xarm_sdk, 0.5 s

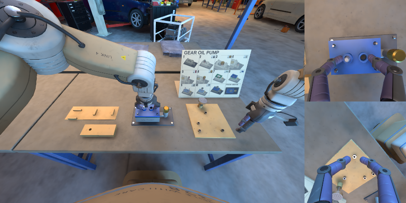R 327 -394 104, 0 0 -100, -70 72 0, 21, tips 0 -19 146, 0 19 147. L 448 25 82, 31 0 -95, -2 -100 -1, 57, tips 0 37 146, 0 -36 147. Base. Head 0 48. Camera 107 -2 517, 67 0 -75, 0 -100 0
right.set_servo_cartesian([327.0, -394.4, 103.7, 179.9, 0.2, -135.8])
right.set_gripper_position(140)
right.move_thumb(0.0, -18.9, 146.4)
right.move_index(0.0, 18.5, 146.8)
left.set_servo_cartesian([448.2, 24.8, 82.5, -179.6, -17.8, -1.3])
left.set_gripper_position(381)
left.move_thumb(0.0, 37.1, 145.8)
left.move_index(0.0, -36.0, 146.7)
base.move(0.0, 0.0, 0.0)
head.move(0.1, 48.0)

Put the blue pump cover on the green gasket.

right.set_servo_cartesian([327.0, -394.5, 103.7, 179.9, 0.1, -135.8])
right.set_gripper_position(141)
right.move_index(0.0, 18.3, 147.0)
left.set_servo_cartesian([447.3, 24.6, 80.2, -179.6, -17.9, -1.3])
left.set_gripper_position(447)
left.move_thumb(0.0, 43.5, 146.0)
left.move_index(0.0, -42.7, 146.8)
